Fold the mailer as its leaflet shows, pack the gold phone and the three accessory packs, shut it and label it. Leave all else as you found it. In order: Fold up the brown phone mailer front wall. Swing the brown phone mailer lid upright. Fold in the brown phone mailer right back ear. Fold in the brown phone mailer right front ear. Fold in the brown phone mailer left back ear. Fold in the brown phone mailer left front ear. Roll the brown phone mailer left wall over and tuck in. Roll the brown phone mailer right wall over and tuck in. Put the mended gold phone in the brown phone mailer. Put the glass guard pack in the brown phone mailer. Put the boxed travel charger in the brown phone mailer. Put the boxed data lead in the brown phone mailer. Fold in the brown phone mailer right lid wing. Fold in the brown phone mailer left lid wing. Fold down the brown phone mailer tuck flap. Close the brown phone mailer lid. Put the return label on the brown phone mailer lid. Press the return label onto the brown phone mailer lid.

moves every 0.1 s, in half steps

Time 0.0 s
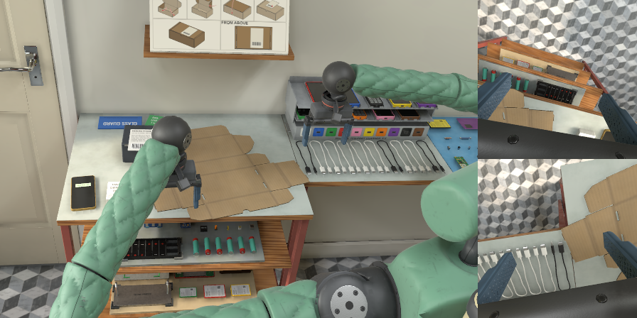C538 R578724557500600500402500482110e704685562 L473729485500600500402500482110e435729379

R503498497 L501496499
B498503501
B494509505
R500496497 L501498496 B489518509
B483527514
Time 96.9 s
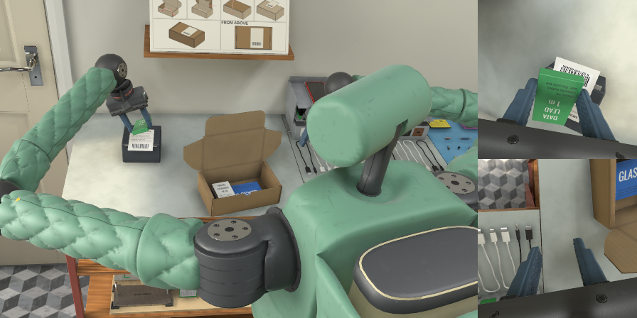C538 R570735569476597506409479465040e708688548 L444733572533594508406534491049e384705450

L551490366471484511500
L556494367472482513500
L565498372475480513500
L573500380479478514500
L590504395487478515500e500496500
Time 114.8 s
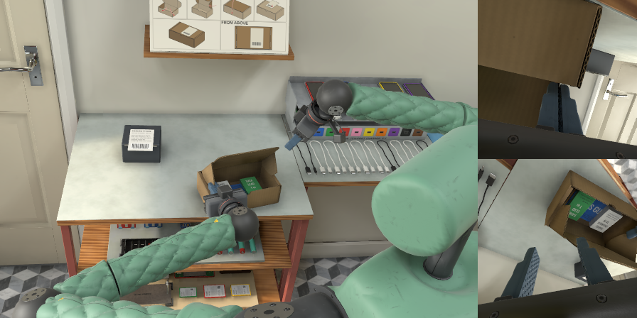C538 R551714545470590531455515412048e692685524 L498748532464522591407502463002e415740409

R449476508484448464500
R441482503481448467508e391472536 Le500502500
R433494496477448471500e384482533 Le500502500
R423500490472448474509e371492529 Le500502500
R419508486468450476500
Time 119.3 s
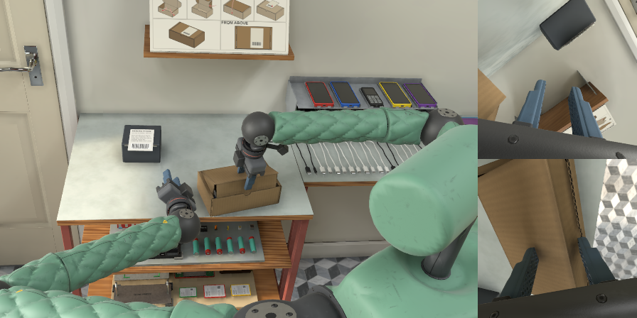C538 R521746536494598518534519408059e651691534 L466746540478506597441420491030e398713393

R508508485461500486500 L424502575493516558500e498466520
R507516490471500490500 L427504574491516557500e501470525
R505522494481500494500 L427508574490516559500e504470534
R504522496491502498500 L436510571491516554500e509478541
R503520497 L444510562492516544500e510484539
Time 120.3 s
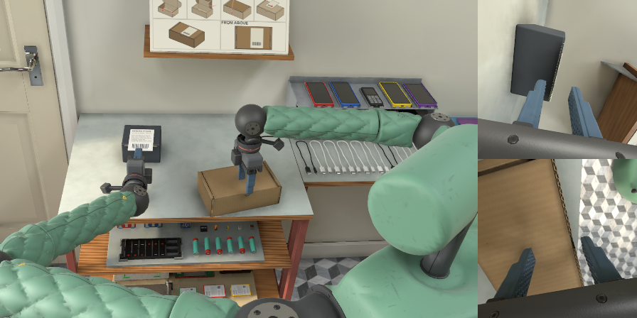C538 R522748535501600495529495405056e649694534 L442750565493505600500400505030e398702400

R521476533499550504495
R526486540499560504500e524504497
R526488540497560506497e524502497
R525488538497560506500
R523486537497560506497
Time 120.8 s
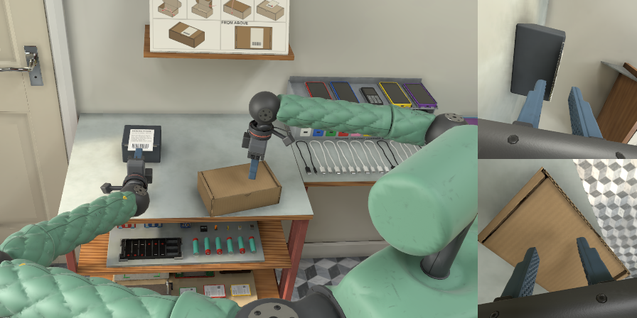C538 R528745544495600494485494401048e657694533 L442750565493506600500400506030e398702400

R525486538499560504500
R526486540499560504497
R526488540499560504500
R525488538499560507497e517504496
R525488538499560507500e517502496
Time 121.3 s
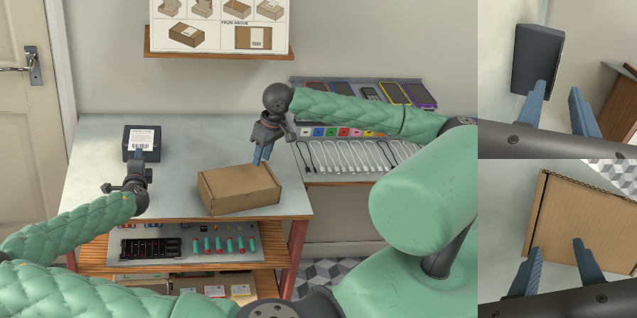C538 R534742555487599498433490427039e665694532 L442750565493506600500400506030e398702400

R525486538497560506497e514502496
R526488537499558504500
R523490534499552504500
R514494521500534503500
hold
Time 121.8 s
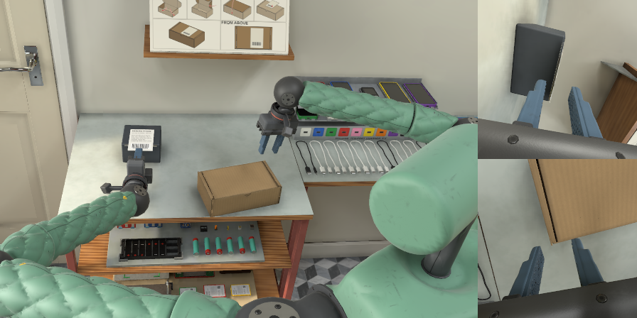C538 R539740564484599503407486465036e671694531 L442750564493506600500400506030e398702400

hold
hold
R504496498
hold
R506496500 L504494498
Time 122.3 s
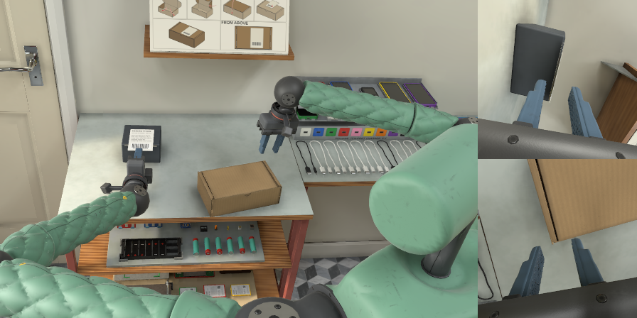C538 R539740564484599504407486465036e671694531 L442750565493506600500400505030e398702400

R506496500
R504496498
hold
hold
L499498518
L499500537
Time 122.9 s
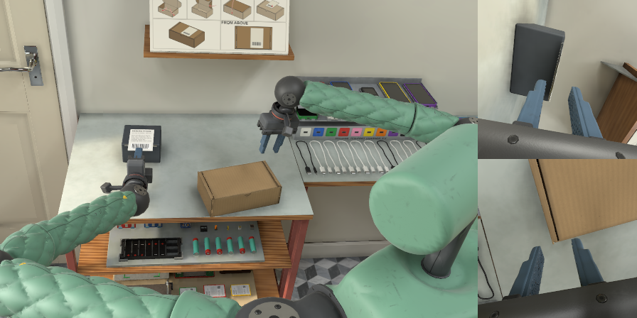C538 R539739564484599504407486465036e671694530 L442750566493505600500400505030e399702401

L501500547
L499500545
L500498527e516508536
L502496507501500501470e511504526
Le506504514
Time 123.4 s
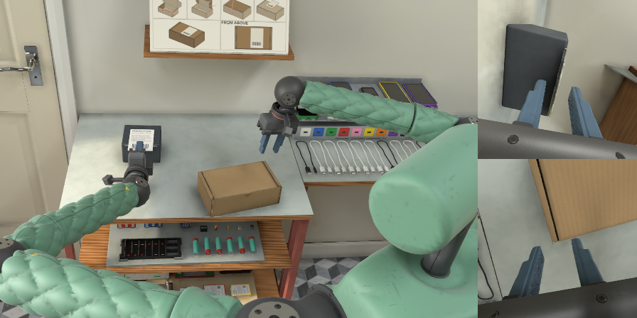C538 R539740564484599504407486465036e671694531 L441751575493505600500400505030e402703408

L503496497500500500500
hold
hold
hold
hold
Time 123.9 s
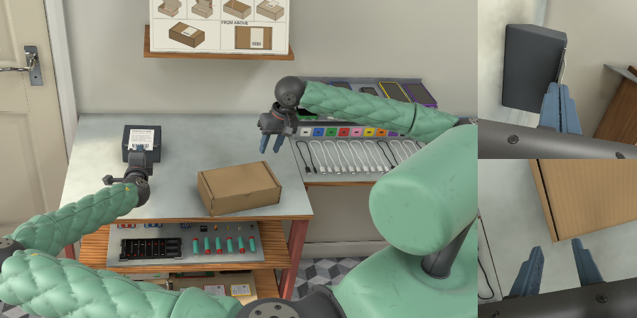C538 R539740564484599504407486465036e671694531 L441751574493505600500400505000e402703408

hold
L504478490
L503458479
L505438464
L509428457
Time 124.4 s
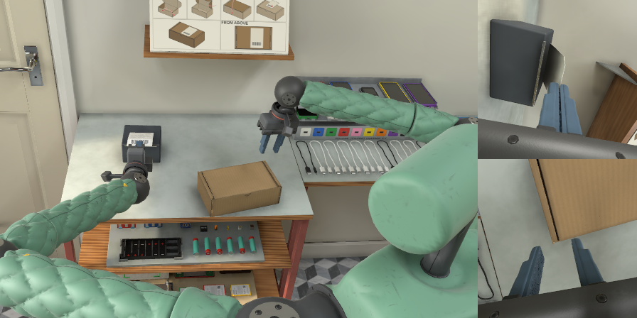C538 R539739564484599504407486465036e671694531 L442742570493505600500400505000e399699404

L527428452500498500500e489462482
L548434449500496500500e492460490
L577460457499494501500e504474517
L600488464497492500500e513494539
L616502467497490500500e523508558
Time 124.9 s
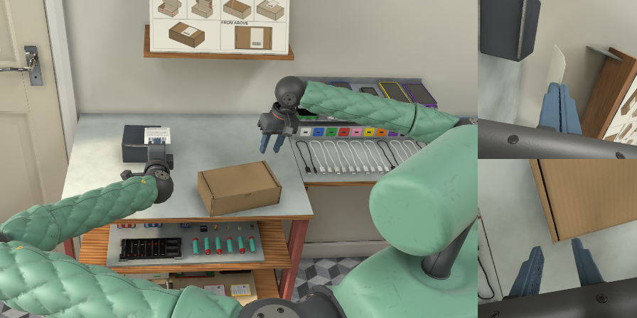C538 R540739564484599504407486465036e671694530 L456732559489506599500400506000e398690402

L613502468499488499500e527514565
L614504466500490500500e530520568
L613502465500490500500e535522572
L614504466497490500500e539526576
L613504468497488500500e547530583
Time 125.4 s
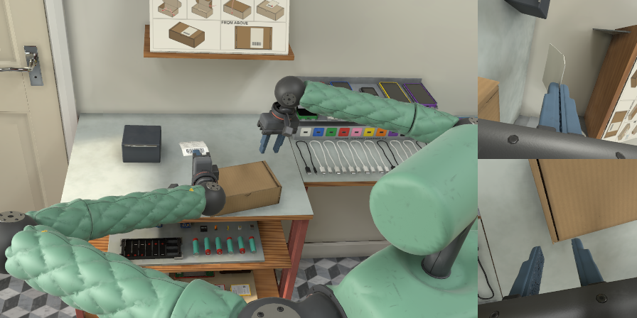C538 R539739564484599504407486465036e671694531 L488734550479508597498400508000e405694417

L613504468499488499500e552526588
L614504466499490499500
L616504465497490500500
L610502468499488501500e569538587
L603502469500490500500e573534583
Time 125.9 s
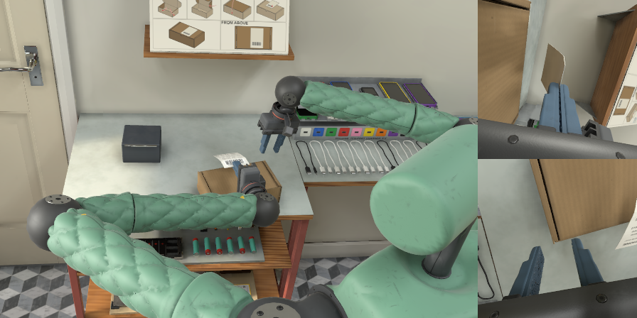C538 R540740564484599504407486465036e671694531 L514736542470510595497400510000e419701439

L586502473500492500500e567530569
L550500483
L518498492500498500500
hold
hold
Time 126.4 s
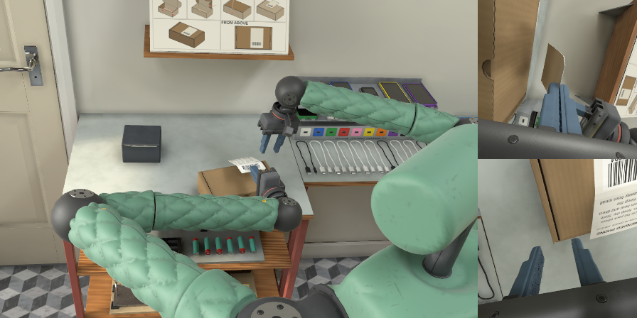C538 R540740564484599504407486465036e671694531 L526736538466510594497401510000e428705448

hold
hold
L499498499
L496498499
hold
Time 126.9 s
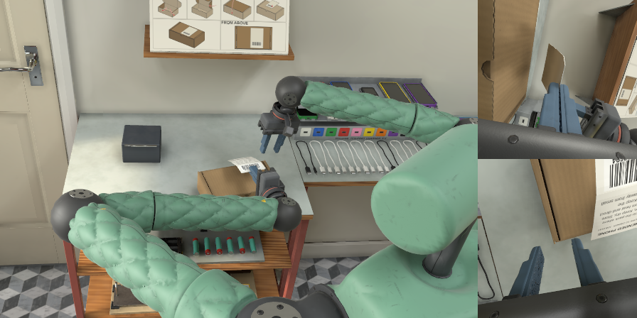C538 R540740565484599504407486465036e671694530 L526736539466510594497401510000e428705448

hold
hold
R467502483501500493500 L500520494
R432508471502500486500e410494519 L501540493500502500500
R406514461503500481500e378492522 L498546493
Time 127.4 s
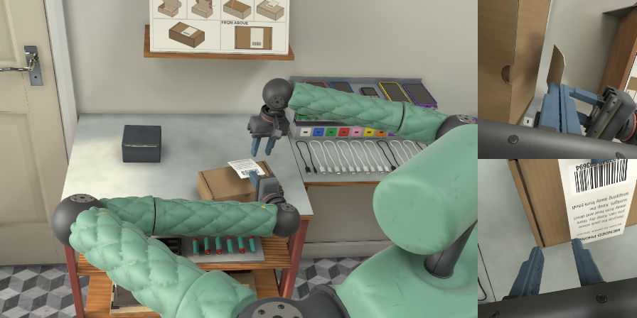C538 R531741561490599504407492465036e663693532 L526742538467510594497401510000e428708447

R409518463505502483500e385500514 L497534494
R435536471504502487500e413516507 L502532491
R472548486e453526501 L505522491
R495546493e480530498 L507514493
R500528497e487518499 L506502497500500500510
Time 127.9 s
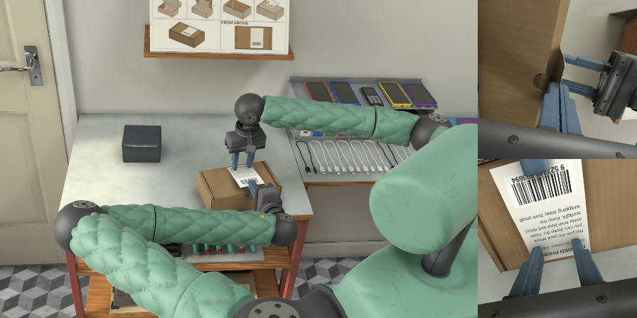C538 R520751556498600506406500466036e647695534 L526749537467510594497401510000e429712447

R503512500e490514499
R501502499
hold
hold
hold
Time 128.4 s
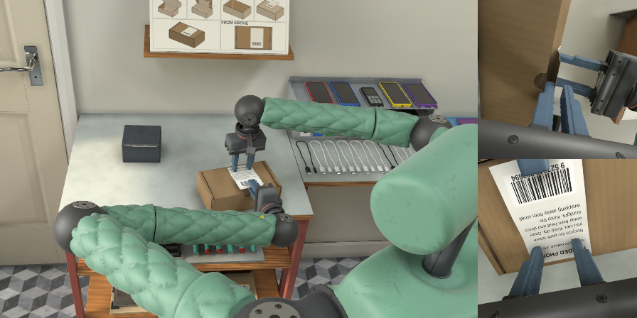C538 R520752557498600506406500466036e646696534 L526749537467510594497401510010e429712447

L503496494
L509492473
L514488448500500500506e497502497
L502480435496502499500e481492483
R500498497 L477472433490506496522e455476457
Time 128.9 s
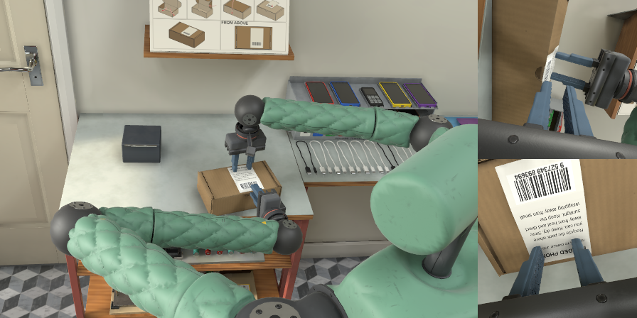C538 R520752557498600506406500466036e646696534 L528747528468512594497401511016e428712446

R501486496 L439460431481508494500e419456416
R502474489 L407454432474510493510e394434379
R510476468 L387456440473512491500e389424351
R517490451 L380464451474510493511e399424341
R518502454 L378470459476510494500e418428337
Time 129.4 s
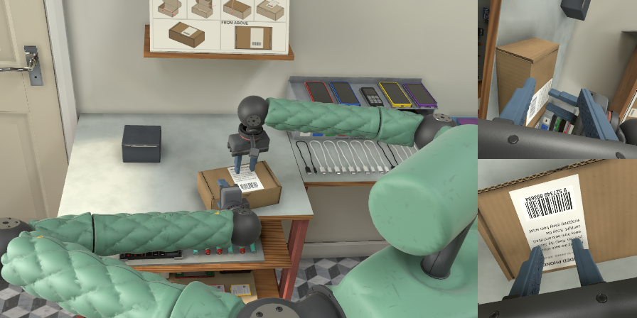C538 R522749550497600507406500466036e649695534 L501737512478535591492406534053e403695415

R514508470 L379472463474510496507e434436335
R509514484 L391474466477508495500e452444351
R504516493 L408478471481506497500
R503514497 L443486483489504498500
R503502500 L478492494
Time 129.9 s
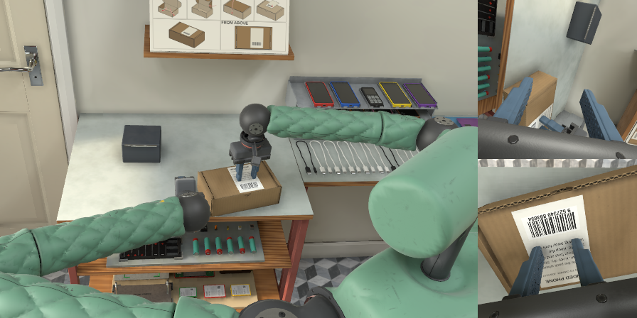C538 R523752546497600506406500466036e651697534 L478732505485549586492413549060e391682379

R504488498
R507476493
R511476473 L504496498500500500500
R519486452e507500498
R519500450e507504498 L503496497
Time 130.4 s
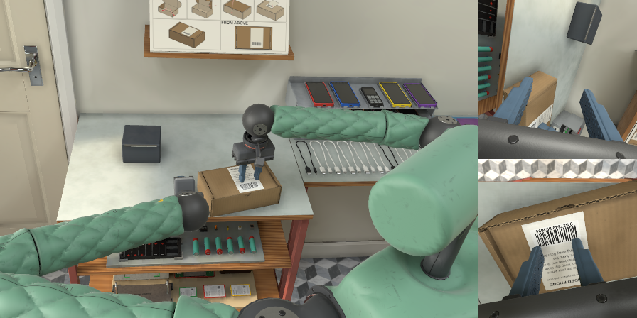C538 R525749540497600506406500466036e653696534 L478732505485550586492413549060e391682378

R514508464
R509516481
R505516494
R503510497
R503502497
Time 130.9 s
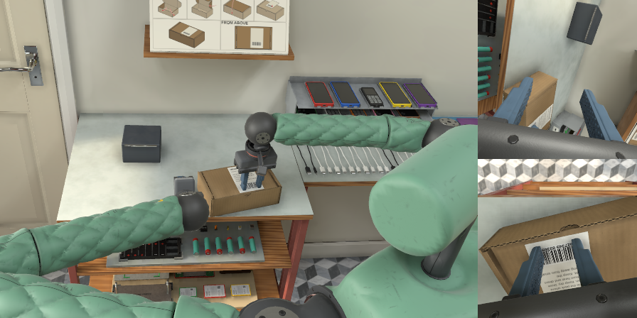C538 R527753537497600506406500466036e655698533 L478732505485550585492413549060e391682378

hold
hold
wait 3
R500500500 L506498500
hold
hold
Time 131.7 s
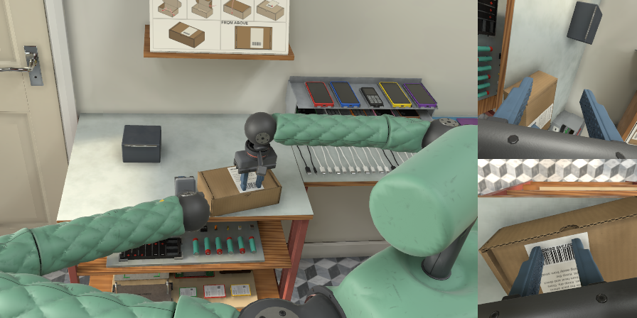C538 R526753537498600506406500466037e654698533 L478732505485550586492413549060e391682379

hold
R504472498
R513446501501500501508
R543434506502500507500
R578444512502500510518e587484487
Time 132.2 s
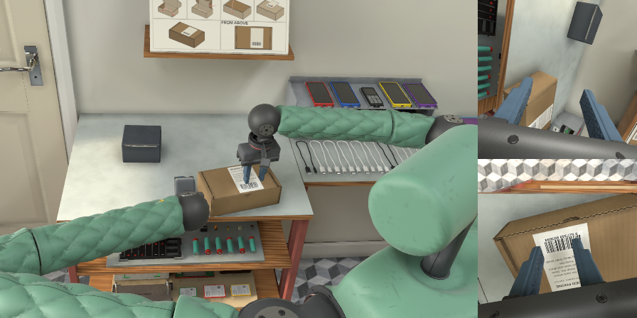C538 R530745537496600507406498466043e659694533 L478732505485550586491413549060e391682379

R610452519502500513500e618484477
R621452521502498515510e633488467
R624454521504498517500e634494457
R616456521502500515506e625494451
R604462519502500513500 L499498499
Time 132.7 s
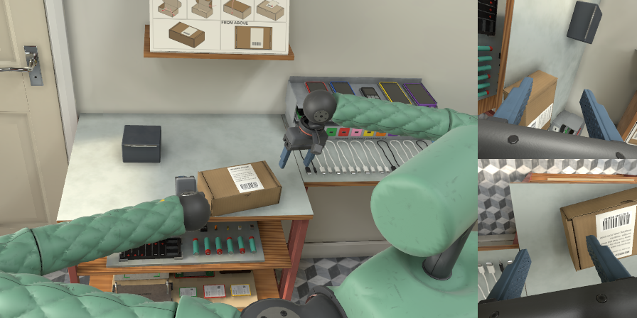C538 R559733543483598509407487465070e693690523 L478732505485550586492413549060e391682378

R584470514502500510500
R548482506502500507500
R520492502
hold
hold
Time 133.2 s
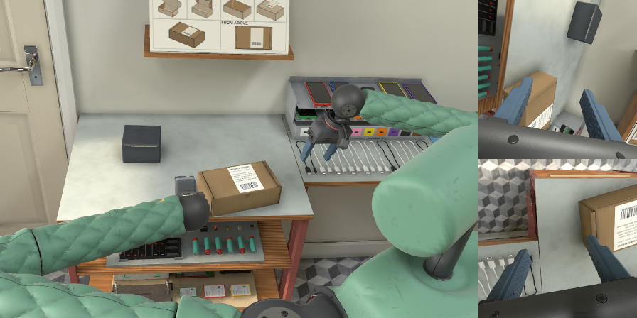C538 R570729545477597510408482465070e706690516 L478732505485550585492413549060e391682379

hold
hold
R500496497
R500496497
hold
hold
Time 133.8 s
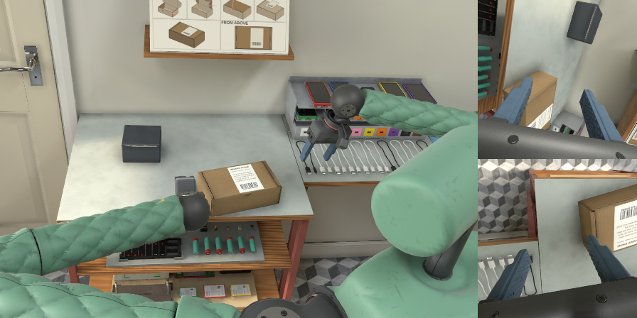C538 R570729545478597510408482465070e706690517 L478732505485550586492413549060e391682379

hold
hold
hold
hold
hold
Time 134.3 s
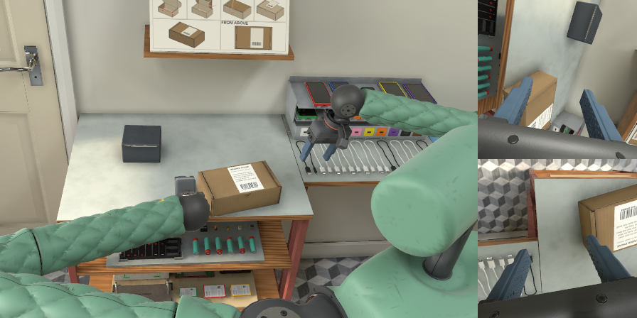C538 R570729545478597510408482465070e706690517 L478732505485550585492413549060e391682379

done
